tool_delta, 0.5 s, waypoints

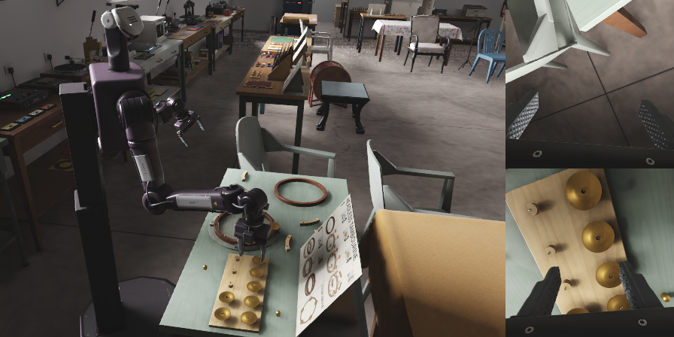R 27 865 1080, 0 100 1, 94 0 -35, 63. L -259 778 1880, 37 88 29, -58 47 -67, 110. Base. Camera 973, 2 45 89, 100 -3 0

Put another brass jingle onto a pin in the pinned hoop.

R371469521499499496500 L500500500 B500500500
